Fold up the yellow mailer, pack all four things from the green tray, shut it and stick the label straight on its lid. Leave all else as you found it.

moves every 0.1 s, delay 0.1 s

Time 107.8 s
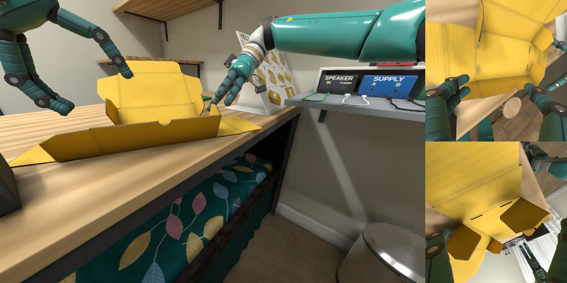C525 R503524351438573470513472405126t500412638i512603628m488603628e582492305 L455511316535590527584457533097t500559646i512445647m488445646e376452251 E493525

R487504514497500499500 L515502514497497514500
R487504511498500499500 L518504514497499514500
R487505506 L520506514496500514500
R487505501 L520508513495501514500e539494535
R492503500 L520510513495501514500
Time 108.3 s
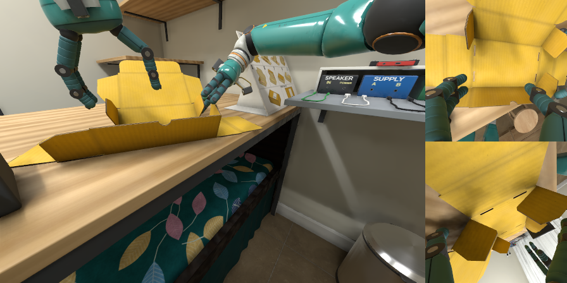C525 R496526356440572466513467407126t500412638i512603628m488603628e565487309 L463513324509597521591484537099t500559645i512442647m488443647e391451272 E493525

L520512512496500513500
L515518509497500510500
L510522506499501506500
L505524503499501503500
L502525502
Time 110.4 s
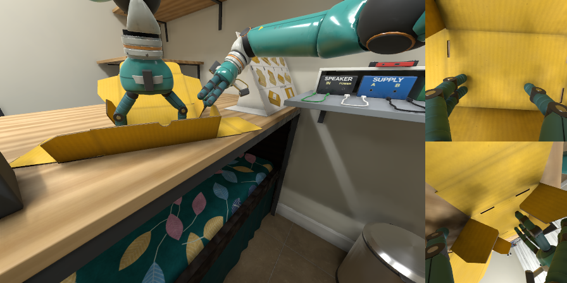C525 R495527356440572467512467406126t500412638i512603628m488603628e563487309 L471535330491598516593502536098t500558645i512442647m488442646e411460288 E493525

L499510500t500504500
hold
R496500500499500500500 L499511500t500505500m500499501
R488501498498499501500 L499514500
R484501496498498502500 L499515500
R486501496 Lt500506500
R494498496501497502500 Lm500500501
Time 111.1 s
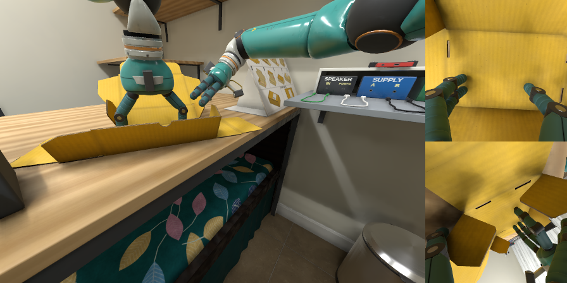C525 R490527355439571464514465407126t500411638i512603628m488603628e559487309 L472535330491598516593502536098t500557646i512442647m488442647e412460288 E493525

R500493492503494503500t500501502 Lt500507500
R503491489504492503500t500504503
R505491487505491504500t500507505 Lt500508499
R505493486505491504500t500511507 Lt500509499m500501501
R505495485505493504500t500513507
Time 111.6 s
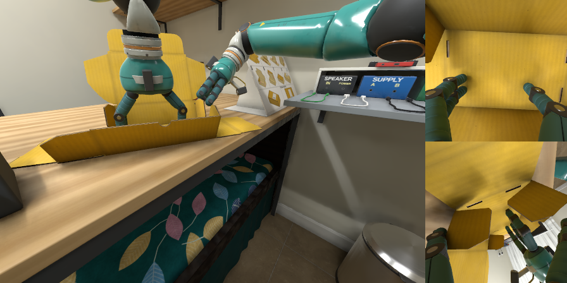C525 R493524350439571464523472407126t500410638i512603628m488603628e567489308 L471535330492598516593502537098t500557646i512442647m488441647e411460288 E493525

R504498485505494505500 L498516499499500502500t500510499
R503501485505495505500t500508503 Lm500501501
R501500488504496504500t500505501 Lm500502501
Rt500503501 Lt500505499
Rt500502502 Lt500503499
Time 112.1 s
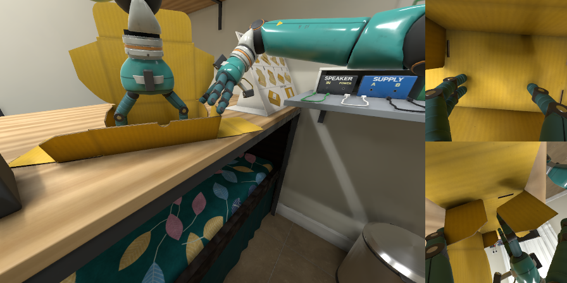C525 R496525344437570466529481406126t500412638i512603628m488603628e578494305 L472535329491598515593503536105t500563645i512442647m488441646e411460288 E493525

Rt500504504 Lt500502500
R497498497502497501500t500508506 Lt500501500m500503501
Rt500511507 Lt500499501i500501500
R496498496t500513508 Lt500493501i500504500m500505501
R496500495504498501500t500514508 Lt500488502i500507501m500508502
R496504492509499503500t500515508 Lt500486502i500507501m500510502
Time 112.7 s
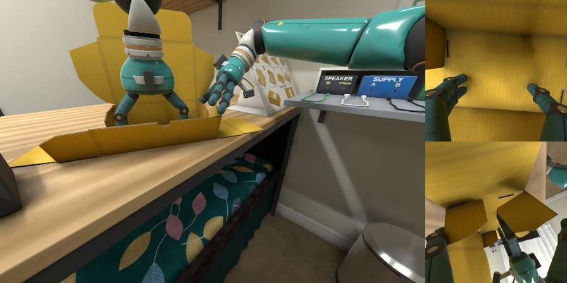C525 R496525345436570467529481406126t500411638i512603628m488603628e578494305 L472536329491598515593503536104t500563645i512443647m488440646e412460288 E493525

R496507491512500504500t500513507 Lt500489502i500503501m500509502
R495509491513500504500t500511506 Lt500492502i500499500m500508502
R495508491511500503500 Lt500494501i500497499m500508501
R495507493t500509505i500491509 Lt500495501i500496499m500507501
Rt500509505i500484515 Lm500506501
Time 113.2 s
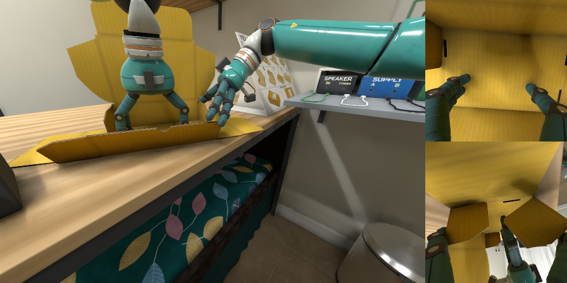C525 R496527344432571482525499403126t500413639i512610621m488603628e587498302 L472535330492598516593502536101t500561645i512447647m488438646e411460288 E493525

Ri500482517 Lt500496501
Ri500482517 L495515500i500498500m500505502
R495505496t500512507i500482517 Lt500497501
R495505498
R495505499 Li500499500
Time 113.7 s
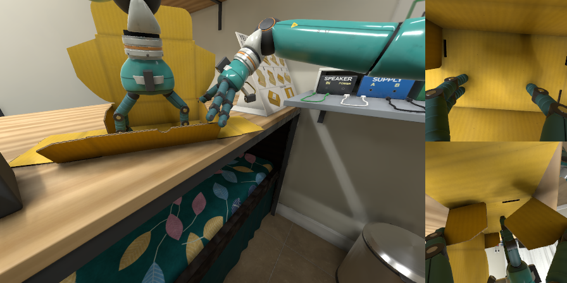C525 R496527344432571481525498403126t500411638i512610621m488603628e586498302 L472535330492598516593502536103t500561644i512444647m488438645e411460288 E493525

R495504500
R495504500
hold
hold
Rt500496498i500491509
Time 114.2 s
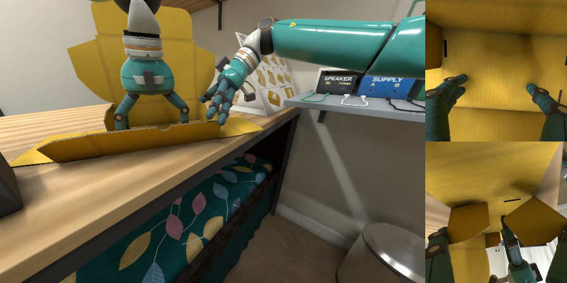C525 R496526344432571480525497403126t500414640i512610622m488603628e586498303 L472535330492598516593502536103t500561644i512443647m488438645e411460288 E493525

Rt500494497i500487513
Rt500494497
hold
Rt500504503
Rt500511507i500487512
Rt500515508
hold
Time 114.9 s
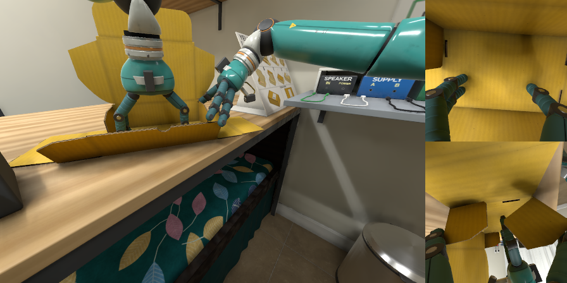C525 R496527344432571480525497403126t500408636i512610621m488603628e586498302 L472536330492598516593502536103t500562644i512443647m488438645e411460288 E493525

hold
hold
hold
R495503501504498501500
R495502502503498501500
R495501503502499501500
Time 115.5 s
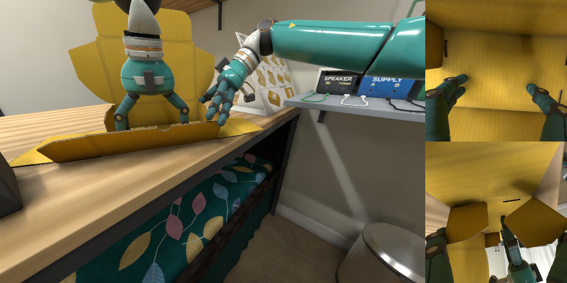C525 R496527344432571480526497403126t500413638i512610622m488603628e585498303 L472536330492598516593502536103t500561644i512443647m488438645e411460288 E493525

R495500503502499500500
R495500503
R495500503502498501500
hold
hold
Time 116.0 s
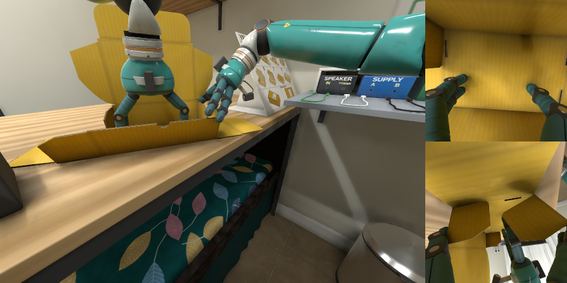C525 R495526346433571477526493404126t500416640i512607624m488603628e583497304 L472536330491598516593502536103t500561644i512443647m488438645e411460288 E493525

Rt500494497i500489510
Rt500493497
Rt500493496i500488510
R496500501t500496498
Rt500501501
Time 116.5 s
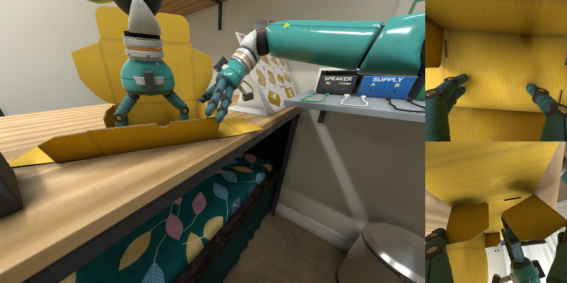C525 R495526345433571476526492404126t500407636i512606625m488603628e583497304 L472536330491598516593502536103t500561644i512443647m488438645e411460288 E493525

Rt500506504i500489510
hold
Rt500518510i500497503m500494504
Rt500514508i500496503m500486509
R497501501503499500500t500509505
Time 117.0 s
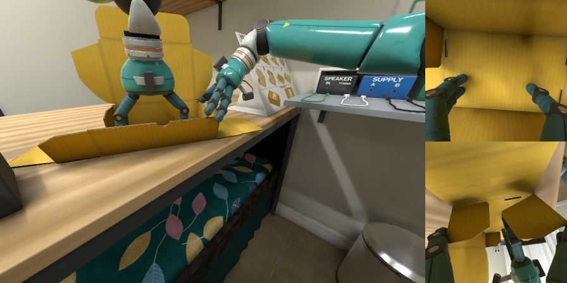C525 R495526346433571477526493404126t500414640i512607625m488600631e582497304 L472536330491598516593502536103t500561644i512443647m488438645e411460288 E493525

R497500500502498500500t500504502m500490506
Rm500492505
R497500500m500492505
R497500501502498501500t500502501
R497500501502498500500m500492505
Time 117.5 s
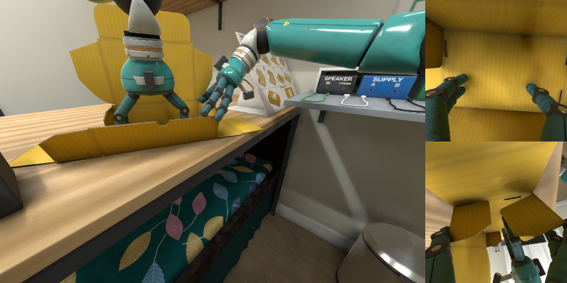C525 R496526346434571476526492404126t500416641i512604627m488588638e582496304 L472536330491598516593502536103t500561644i512443647m488438645e411460288 E493525

R497499501502498500500m500492505
R498499501m500496502
R498499501t500509504i500496503m500493503
R498498501502498500500t500516506i500492506m500488505
R499498502t500521508i500490508m500484507
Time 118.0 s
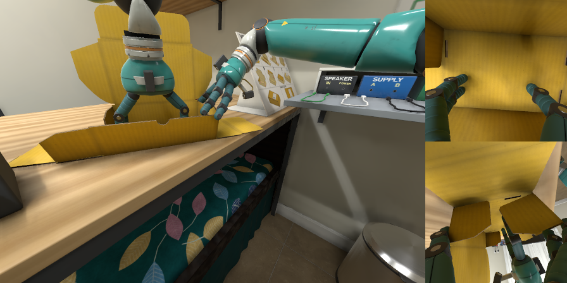C525 R496525346434571474526490404126t500417641i512602629m488586640e581496304 L472536330491598516593502536103t500561644i512443647m488438645e411460288 E493525

hold
R499499500t500514505m500486505
R498500499503497500500i500496503
R498501499m500489504
Rt500512504i500499501
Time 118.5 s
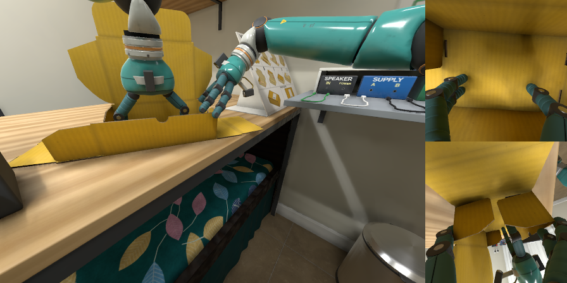C525 R496524347435571473527489404126t500425645i512595635m488579643e580494305 L472536330492598516593502536103t500561644i512443647m488438645e411460288 E493525

hold
Ri500500499
hold
Rm500506497
Rt500510503m500512493
Rm500512493
Ri500498502m500512493
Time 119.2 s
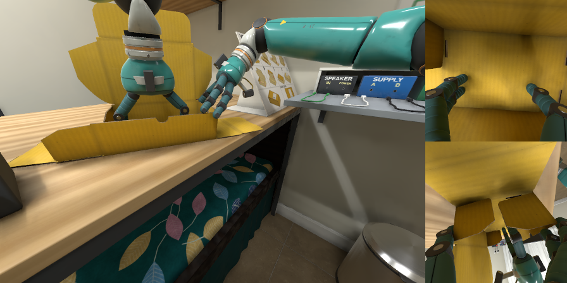C525 R496525347435571474527489404126t500425645i512597632m488585639e580495305 L472536330492598516593502536103t500561644i512443647m488438645e412460288 E493525

Ri500497503m500509494
Rm500508495
Rt500508503i500495504m500506496
Rm500505497
hold
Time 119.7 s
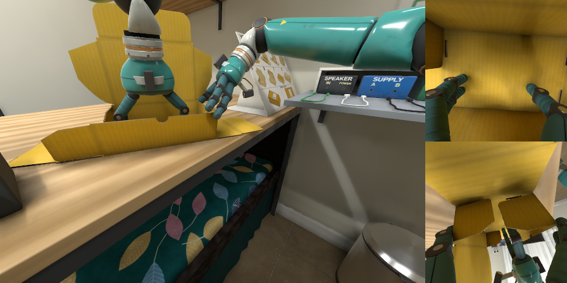C525 R496525347435571474527490404126t500424644i512597632m488599631e580495305 L472536330492598516593502536103t500561644i512443647m488438645e411460288 E493525

hold
hold
R497500499502499501500
R496501498503499501500
R495501498504498501500
R494502497504498501500
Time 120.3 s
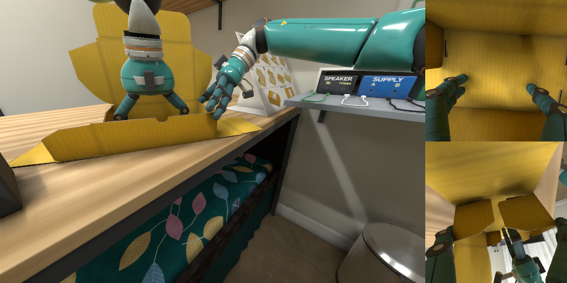C525 R496525347434571474527491404126t500424644i512597633m488601630e581495305 L472536330492598516593502536103t500561644i512443647m488438645e411460288 E493525

R494502497 Lt500496502
R493502496503498501500 Lm500506502
R492502496503498501500 Lt500496501i500501500
R492503496503498501500 Lt500494501i500502500m500507502
R491503495503497501500 Lt500493501i500503500m500509502
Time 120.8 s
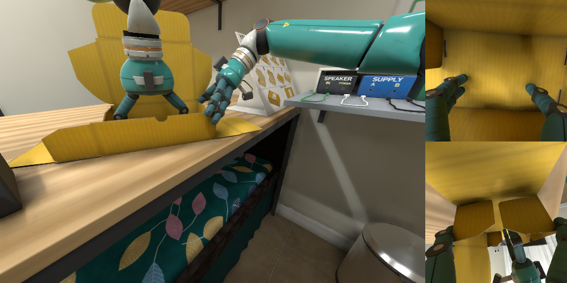C525 R495526347433571479527496404126t500424644i512596633m488601630e582496304 L472536330492598516593502537103t500560645i512443647m488437645e411460288 E493525

R491503495
R491503495502497500500 Lt500495501i500501500
R491504495502497500500 Lt500497501i500499500m500509502
Lt500498501m500508502
R492502495501497500500 Li500498500
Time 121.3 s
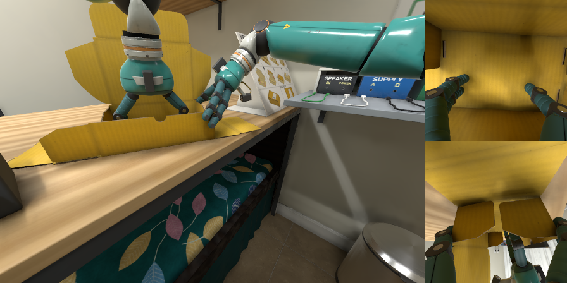C525 R494527347432571481526500404126t500424644i512596634m488601630e583498303 L472536330492598516593502537100t500558645i512446647m488436645e411460288 E493525

Lt500499501m500507502
R493502495 Li500498500
Rt500491496i500504496m500496502
Rm500488507 Lt500500501
R495501496i500504497m500488508 Lt500499501
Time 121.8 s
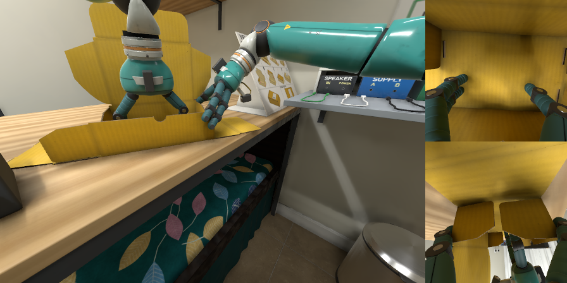C525 R494527347432571482526501403126t500424644i512596634m488601630e583498303 L472536330492598516593502537101t500558645i512444647m488436645e411460288 E493525

R497500498500497500500t500501501i500499501m500502499 Lt500498501i500501500m500508502
R498499499t500509505i500496503m500504498 Lt500497501
R498499500t500510505m500504497 Lt500496501i500502500m500509501
R498499500t500509504m500498501
R499500499500497499500t500505503i500499501 Lm500508502
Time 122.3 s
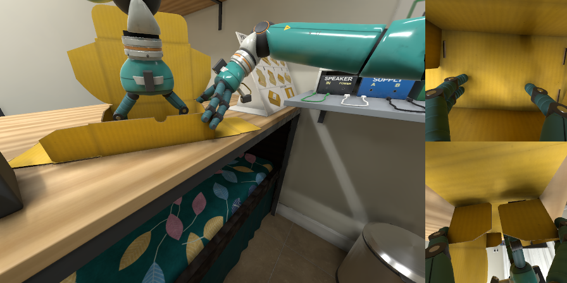C525 R494527346432571481527500404126t500416640i512596633m488597632e583498303 L472536330492598516593502537101t500559645i512444647m488437645e411460288 E493525

R500499499 Lt500497501i500499500
Rt500503502 Lt500498501m500507502
R499500500i500499501
R499500500 Li500499500
Lt500499501
Ri500499500 Li500499500m500506502
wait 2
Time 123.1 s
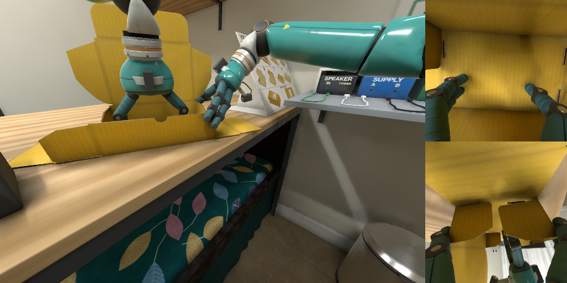C525 R495527346433571479529499404126t500417641i512594634m488595633e583497303 L472536330492598516593502537102t500559645i512444647m488437645e411460288 E493525

Ri500496504m500496504
Ri500493505m500493505 Lt500498501m500507502
Ri500492506m500492506
Ri500488507m500492506 Lt500497501i500501500
Ri500488506m500495503 Lm500508502
Ri500488506m500498501
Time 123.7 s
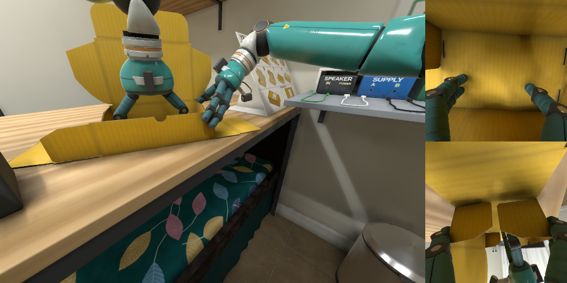C525 R495527346433571478529499404126t500418641i512587640m488590638e583497304 L472536330492598516593502537101t500559645i512444647m488437645e411460288 E493525

Ri500489505m501501499
Rt500503501i500493504m500496502
Lm500507502
Lt500498501
hold
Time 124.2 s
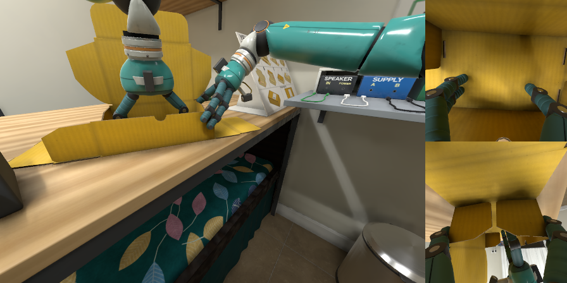C525 R495527346433571478530499405126t500418641i512581643m488585641e583497304 L472536330492598516593502537101t500559645i512444647m488437645e411460288 E493525

Li500499500
hold
R497501500500499501500
R496501500499498502500
R496502500499497503500 Lt500497501i500501500m500508502
R495502500498497503500
R494503499498496502500
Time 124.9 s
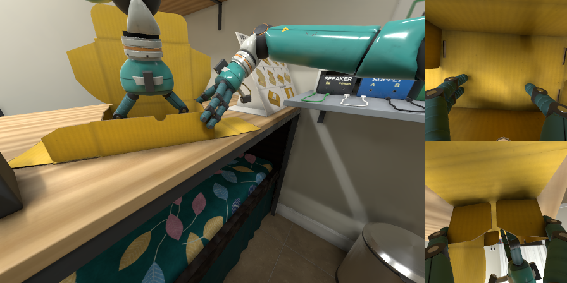C525 R495527346431568475532498405126t500416640i512581643m488584641e582498304 L472536330492598516593502537101t500559645i512444647m488437645e411460288 E493525

R494503499498496502500
R493503498498495502500
R493504498498495502500m500497502 Lm500508502
R492504498498495502500m500496502 Lt500498501
R492504498498494501500m500495503
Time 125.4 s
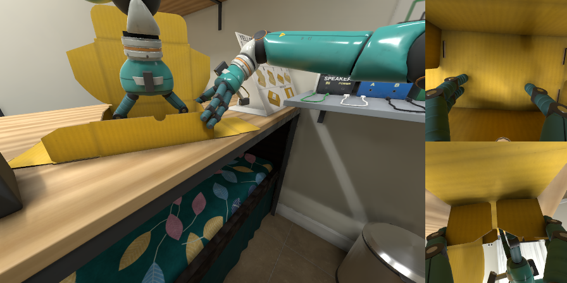C525 R494527346429565471535496406126t500415639i512581643m488584641e579499304 L471536330492598516593502537101t500559645i512444647m488436645e411461288 E493525

R492504498
R493503498499496500500m500496502 Lm500507502
hold
hold
R495502498500498500500
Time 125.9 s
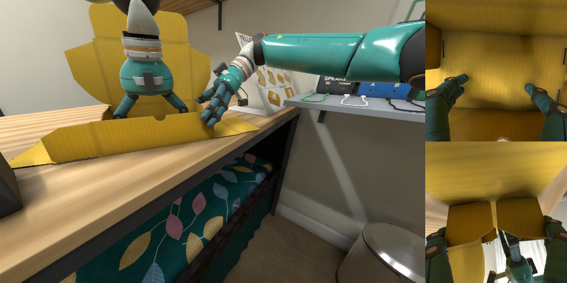C525 R494527346430563468537495407126t500414639i512582643m488583641e577498304 L471536330492598516593502538101t500558645i512444647m488436645e411461288 E493525

R497501499
R499500500499499500500
R500500501
R500500501500499499500
hold
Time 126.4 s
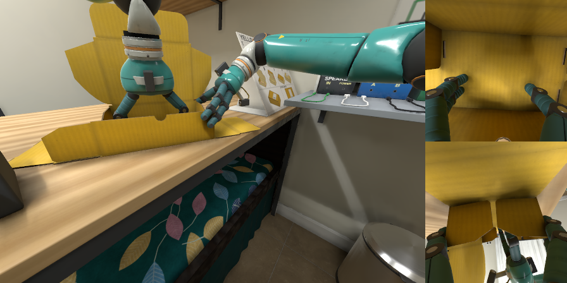C525 R494527346429563468536494407126t500415639i512581643m488582642e578499304 L472536330492598516593502537101t500559645i512444647m488437645e411460288 E493525

hold
Rt500501501
Rt500508505
Rt500509505m500498501
Ri500496502
Ri500495502
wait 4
L498503499t500490502i500508500m500515502
L498491499t500477501i500517500m500525502
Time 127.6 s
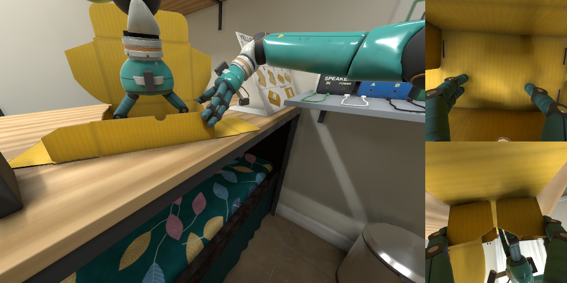C525 R494527346430563468537494407126t500416640i512581643m488582642e578498304 L471536330492598516593502537101t500559645i512444647m488437646e411460288 E493525

L499475499t500465498i500526499m500531500
Rt500505503i500494503m500497502 L500462498t500468495i500524498m500526498e500476496
L498460497500501499500t500477494i500520496m500520496
R502501500m501496502 L493464498501502496500t500521501i500496490m500496490
R506501500500504500500 L486474499502505490500t500521499i500495486m500496486
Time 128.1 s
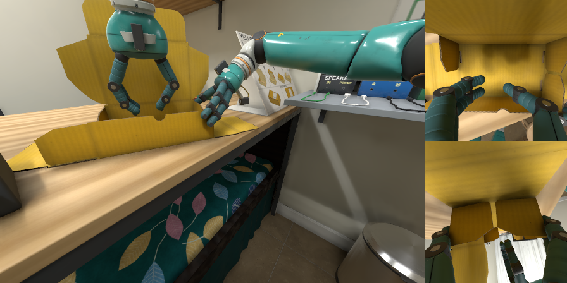C525 R494527346430564468537494407126t500418642i512580643m488583642e578498304 L470519329492598516593502536027t500519642i512475644m488475644e410452286 E493525

R509501500500507500500 L482485499502506487500t500513493i500496488m500496488
R507501500500505500500 L487494498501504492500t500495486i500497494m500497494
Lt500491489i500501498m500501498
Lt500493493m500502499
R500500500 L500500500500500500500t500492502i500509497m500509497
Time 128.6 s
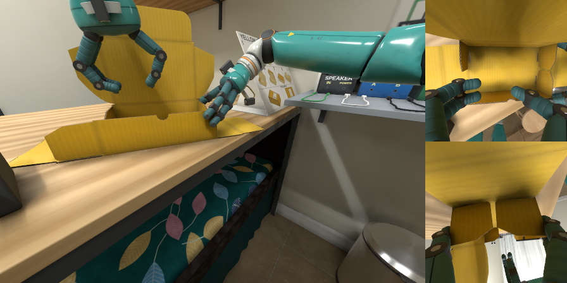C525 R497527346428564473531494405126t500418642i512580644m488582642e584499302 L465513328506598518595489529044t500531631i512470631m488470631e398450277 E493525

R504500500500503500500 L493498499501502495500t500506506i500502500m500502500
R510501501500507500500 L484496499502505489500t500499499i500501500m500501500
R512502501500509500500 L480496496503505485500t500501496i500497501m500497501
R512501501500510501500 L481497493503505483500
R509501500500507501500 L483500489502504483500
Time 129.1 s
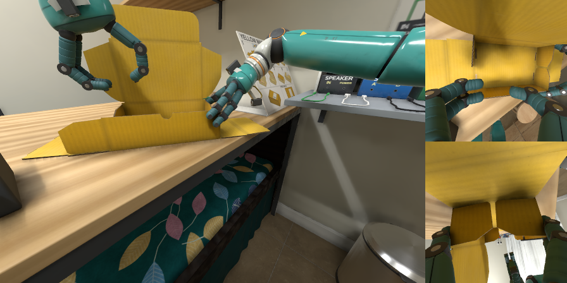C525 R501527346425564481520494402126t500418642i512580644m488582642e589500300 L459511327524595521593471523039t500529630i512473630m488473630e388452269 E493525

L485502486501502483500
L487504482501500483500
R500501500 L489506479500498483500
L491507478499498483500
L492508478499498483500
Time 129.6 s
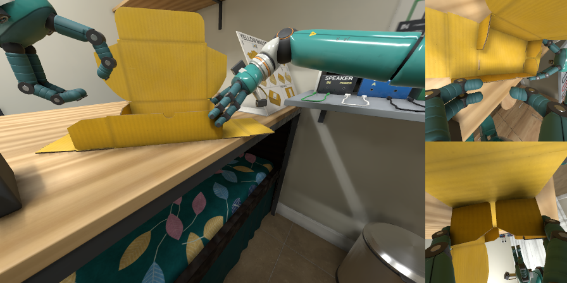C525 R503527347424563484516494401126t500418642i512580644m488581642e593501298 L453512317553581523579442522040t500529630i512472631m488472631e374457249 E493525

L494506485499499488500
L498502494500500495500
L500501499500500499500
hold
hold
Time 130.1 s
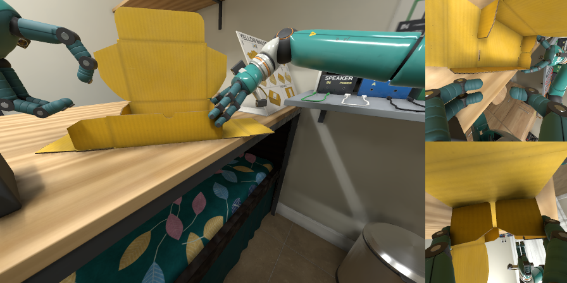C525 R502527347424563484516494401126t500418642i512580644m488581642e593501298 L451514312564573523569432523040t500529630i512472631m488472631e370458239 E493525

hold
L502518496500497500500
L503533495500495500500
L499528505500496500500
L494516520
L496509531e507509522
